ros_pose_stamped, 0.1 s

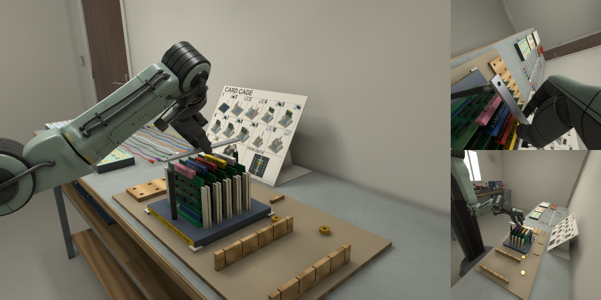R 581 118 198, 52 8 -85, -10 99 3, 5, tips 20 40 148, 21 73 149, 8 54 76, -13 51 67. Base. Camera 236 -585 447, 48 82 -32, 86 -51 -4
pose: {position: {x: 0.5814, y: 0.1180, z: 0.1980}, orientation: {x: -0.043, y: 0.961, z: 0.027, w: 0.271}}
gripper: {position: 0.0051}
thumb: {thumb_x: 0.0196, thumb_y: 0.0396, thumb_z: 0.1482}
index: {index_x: 0.0211, index_y: 0.0732, index_z: 0.1495}
middle: {middle_x: 0.0085, middle_y: 0.0545, middle_z: 0.0759}
ring: {ring_x: -0.0134, ring_y: 0.0509, ring_z: 0.0672}
base: {forward: 0.0000, left: 0.0000, turn_left: 0.000}

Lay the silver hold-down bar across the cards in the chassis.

pose: {position: {x: 0.5845, y: 0.1152, z: 0.1978}, orientation: {x: -0.037, y: 0.963, z: 0.025, w: 0.265}}
gripper: {position: 0.0000}
thumb: {thumb_x: 0.0206, thumb_y: 0.0536, thumb_z: 0.1439}
index: {index_x: 0.0229, index_y: 0.0596, index_z: 0.1452}
middle: {middle_x: 0.0085, middle_y: 0.0546, middle_z: 0.0761}
ring: {ring_x: -0.0134, ring_y: 0.0510, ring_z: 0.0671}
base: {forward: -0.0001, left: 0.0000, turn_left: 0.000}
